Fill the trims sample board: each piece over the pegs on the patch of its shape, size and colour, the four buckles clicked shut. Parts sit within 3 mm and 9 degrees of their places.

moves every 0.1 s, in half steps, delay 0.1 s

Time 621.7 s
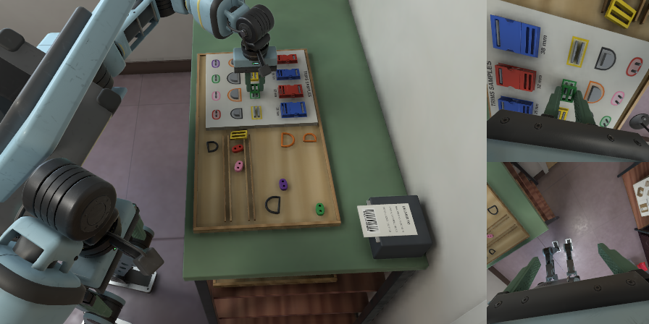C555 R453653306500600500473500404110e411628248 L502717464500600501400500494025e438668506

hold
L501506498
L501512498
L500514500
L500514500
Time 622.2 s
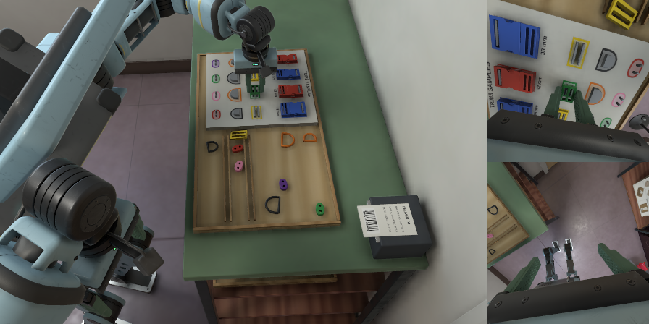C555 R453653306500600500473500404110e411628248 L502719464499600501400499494025e439669506

L500514500
L500512500
L500508500
L500504500502500501510
L500502500
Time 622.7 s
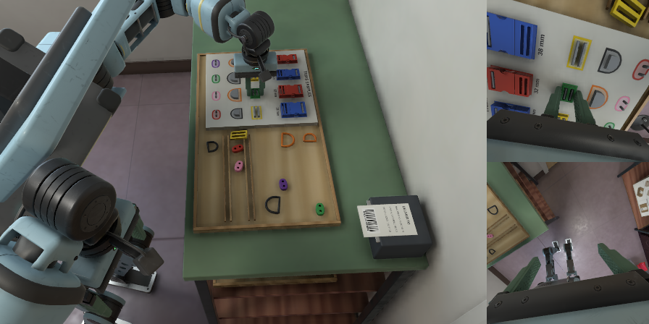C555 R453653306500600500473500404110e412628248 L502721464499600501400499494025e439669506

L500502500500500500500
L500500500
L500498500
L500488500
L499478497
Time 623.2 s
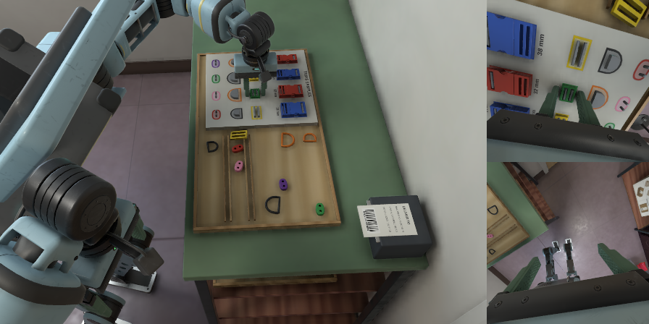C555 R453653306500600500473500404110e411628248 L502721464499600501400499494035e439669506

L497466489500494500500
L492460477499486497500
L488468461498468495500
L484482447498448492496
L482492442496434491500
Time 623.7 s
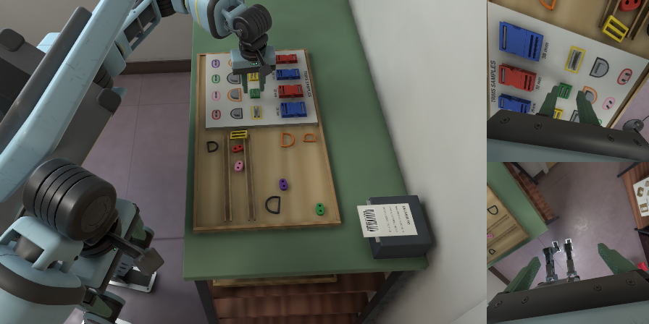C555 R453653306500600500473500404110e411628248 L500713456503600501404503471031e440668505

L480496441493430492500
Re502500501 L480500441493428492500e513490493
L482502442491426491500
L482504442490426490500
L480508441489428491500
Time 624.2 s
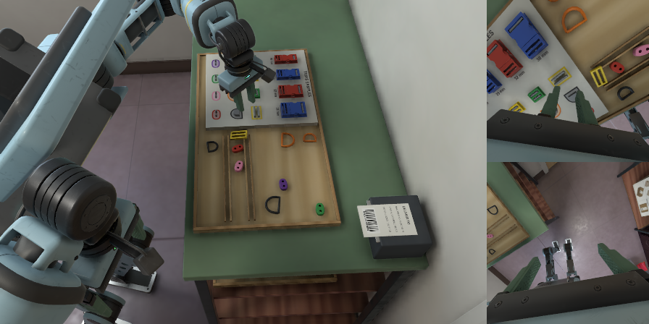C555 R453653306500600500473500404110e412628248 L495712442512599499438507422031e444666503

L482510442488430493500
L484514447486434492500
L486514460488446493500
L491512472491464495500
L496508486497482498500
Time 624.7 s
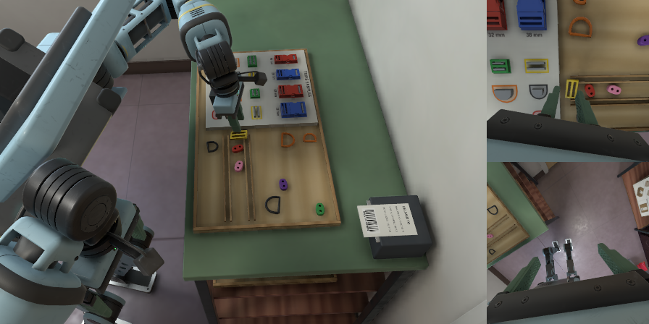C555 R453653306500600500473500404110e412628248 L491716428520598498490500401031e450666500

hold
hold
hold
hold
L503508502
L506518501497500501500e499498502
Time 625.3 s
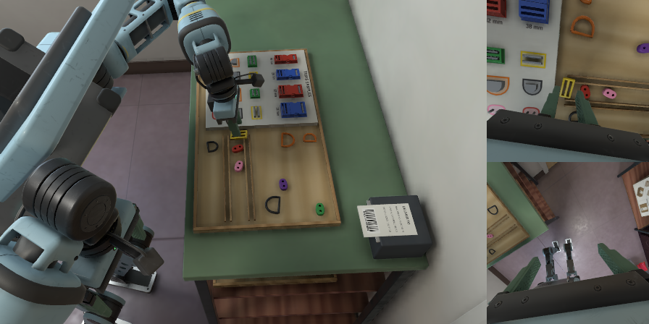C555 R453653306500600500473500404110e412628248 L491717427520598498494499400031e450666500

L507526499
L507526499
L504524500
L503516499
L501510498
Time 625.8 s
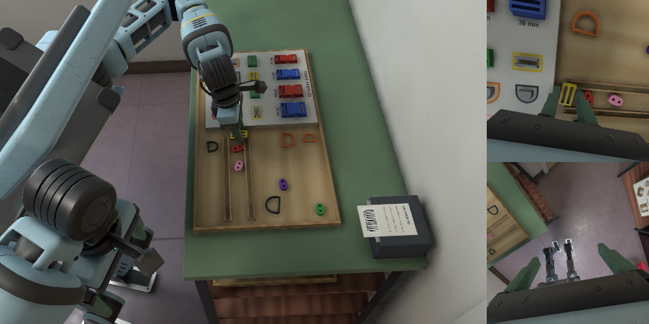C555 R453654306500600500473500404110e412627248 L493723427520598497494498400031e450667500

L500504500500500500470
hold
hold
hold
L500498500
L500490500
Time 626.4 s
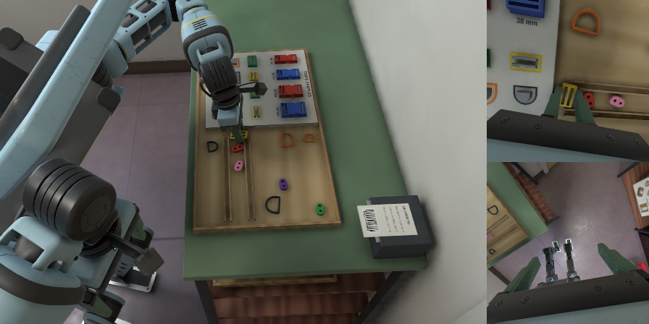C555 R453653306500600500473500404110e412627248 L493723427520598497494498400025e451667500

L500480500
L502472501502506501500
L503470504503514502500
L508474514507532504500
L513478521510550506500
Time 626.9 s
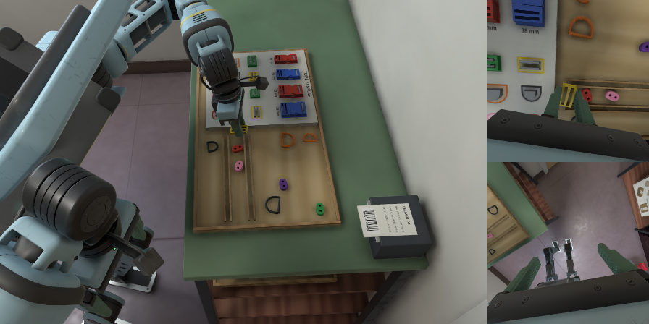C555 R453653306500600500473500404110e412627248 L494716429517598498477502403025e450665500

L517486528512564507500
L518492529512570507500
L518496529511572509500
Re499500502 L518498529511572509500e500494500
L517500530509572509500
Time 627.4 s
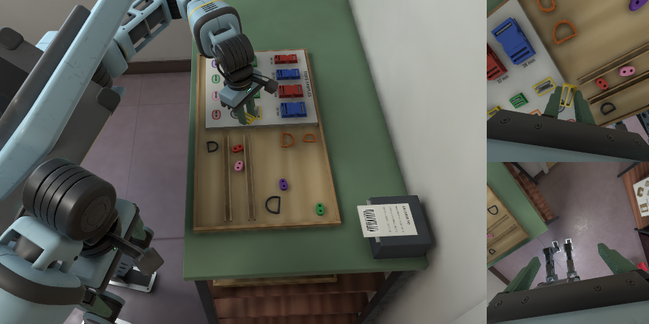C555 R453654306500600500473500404110e411627248 L499715437508600499423506436025e449665500

L519502531507572508500
L519506531504572509500
L518508529504568509500
L514510524503554506500
L511510518503536504500
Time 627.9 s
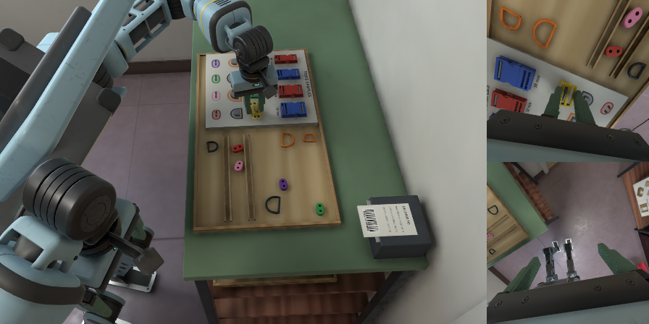C555 R453653306500600500473500404110e411627248 L503717445500600500401500489025e450666500

L506506510501518503500
hold
hold
L500506500500500500500
L500510500499502502500
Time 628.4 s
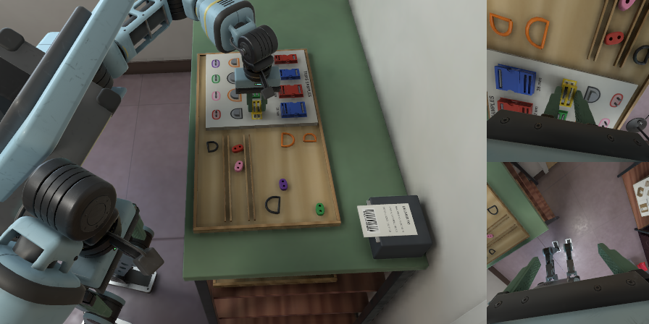C555 R453653306500600500473500404110e411627248 L503718445499600500400499494025e450666500

L500514500
L501514498
L500514500
L500512500
L500508500
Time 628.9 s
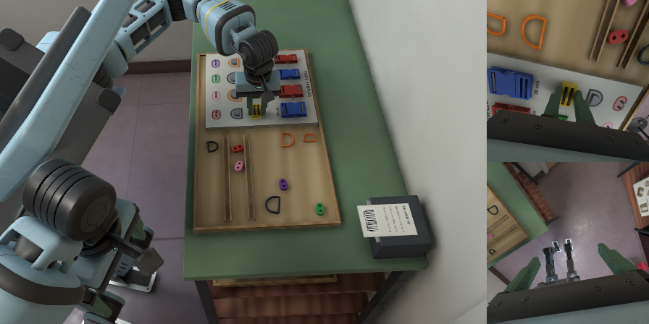C555 R453653306500600500473500404110e411627248 L503721445498600500400498494025e450667500

L500504500499500502510
hold
hold
hold
L500498500
L500490500
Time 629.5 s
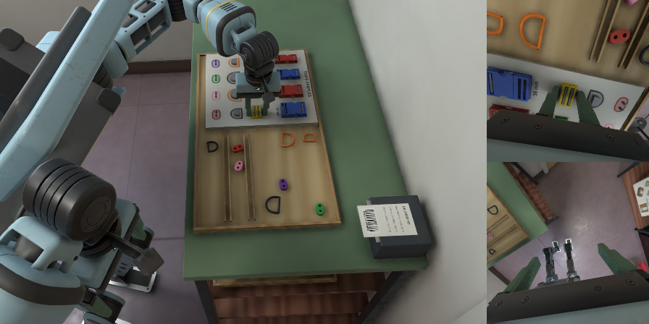C555 R453653306500600500473500404110e411627248 L503721445497600499400497494035e450667500

L503478499
Re498500499 L510466494501494498500e508484493
L523460488501486498500
L540468479500466500500
L552484472500446500508
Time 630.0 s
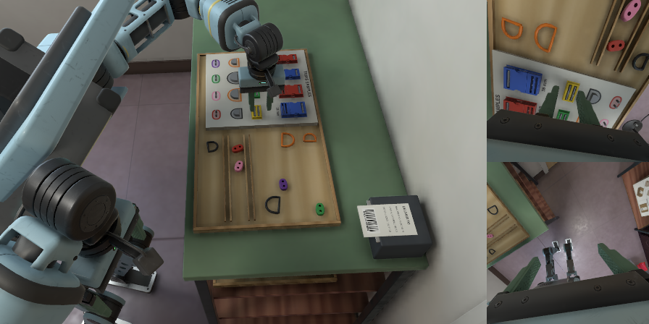C555 R453653306500600500473500404110e411627248 L508713443498600499402498482035e454664497

L558494470502432501500
L558498470502426501500
L556502470503424499500e543486455
L556504470501424498500
L556506470501424498500
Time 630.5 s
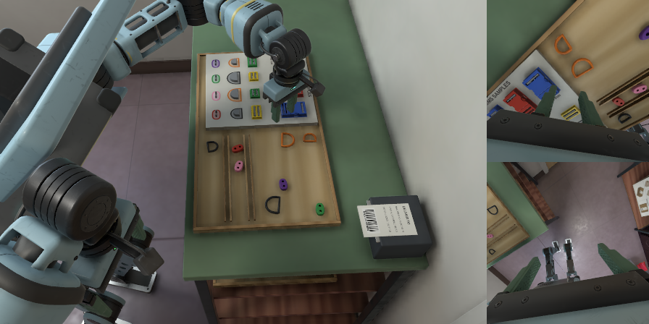C555 R453653306500600500473500404110e411627248 L524713435498600500435499424043e466661485

L556510470501424498500
L555514471501426498500
L551516474501430498500
L540516479501446498500
L526514487501464498500e516496475
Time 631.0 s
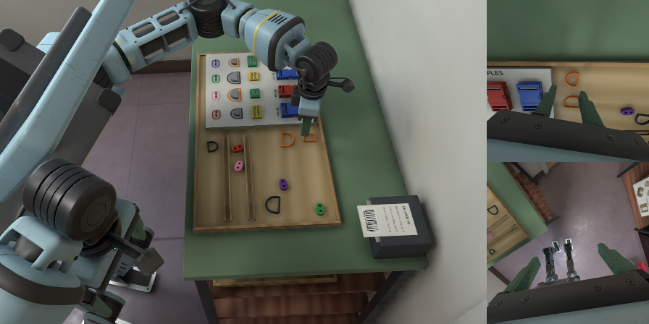C555 R453653306500600500473500404110e411627248 L538717427499600501495501400043e476661473

L512508495500482500500
hold
hold
hold
L500508500
L498518499501502498500
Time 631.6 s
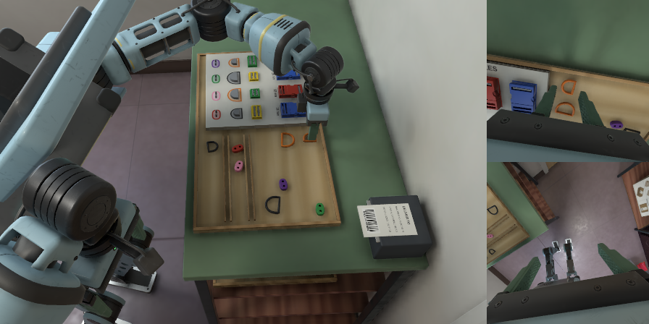C555 R453653306500600500473500404110e411627248 L539718427499600501500501400043e476661472

L498526499
L500528500
L500524500
L500518500
L500510500
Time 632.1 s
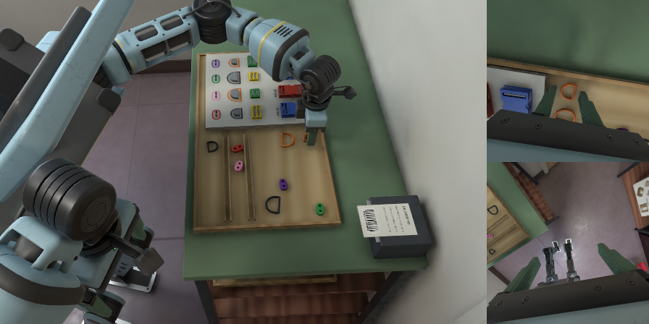C555 R453653306500600500473500404110e411627248 L538724427500600501500501400043e477664472

L500504500500500500460
L500500500500500500460
L500500500500500500465
hold
L500498500
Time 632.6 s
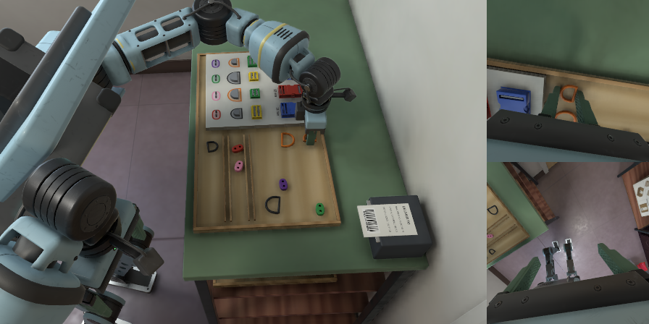C555 R453653306500600500473500404110e411627248 L538725427500600501500501400030e477664472

L500490500
L499478502
L490462513500496500500
L476452530500486500500
L459456557500470500500
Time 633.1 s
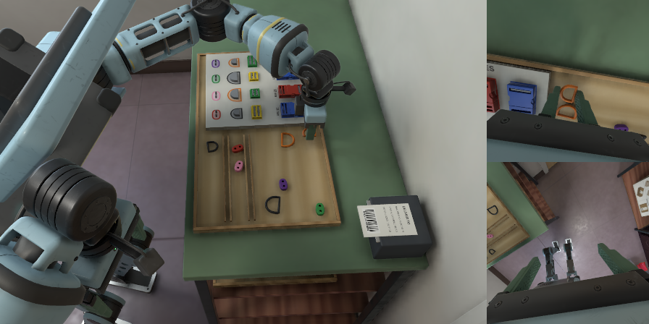C555 R453653306500600500473500404110e411627248 L535717431500600501507501400030e474661475

L443470578499454502500
L434482589499446502500
L433488591499444502500
L431492590499442502500
L431494590500442500500
